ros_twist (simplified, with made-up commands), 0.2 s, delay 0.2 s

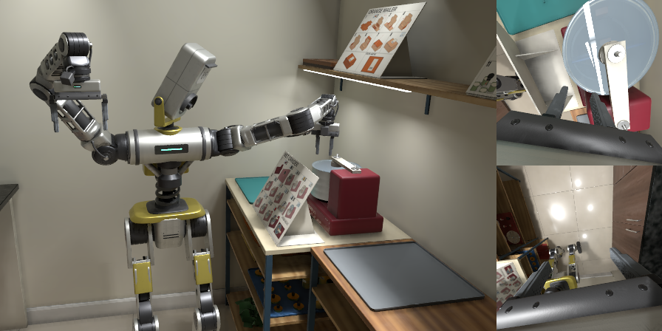R 402 -280 518, 0 0 -100, 0 -100 0, 110. L 29 647 301, -1 -1 -100, 56 83 -1, 42. Base. Camera 1643 -228 749, -91 31 -27, 31 95 2

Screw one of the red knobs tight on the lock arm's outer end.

right_twist: {linear: {x: 0.000, y: 0.000, z: 0.000}, angular: {x: 0.00, y: 0.00, z: 0.00}}
right_gripper: {position: 0.110}
left_twist: {linear: {x: 0.000, y: 0.000, z: 0.000}, angular: {x: 0.00, y: 0.00, z: 0.00}}
left_gripper: {position: 0.042}
cmd_vel: {linear: {x: -0.291, y: -0.008}, angular: {z: 0.15}}
